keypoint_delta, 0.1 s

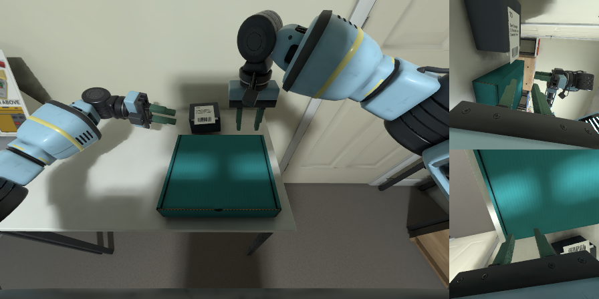R 66 278 337, 0 100 0, -100 0 0, 40. L -171 295 399, 98 22 -2, 21 -96 -16, 31. Base. Head 0 49. Camera 422, 0 75 66, 100 0 0

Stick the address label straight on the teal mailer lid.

R500500500500500500500500500 L501520510499491516505484510
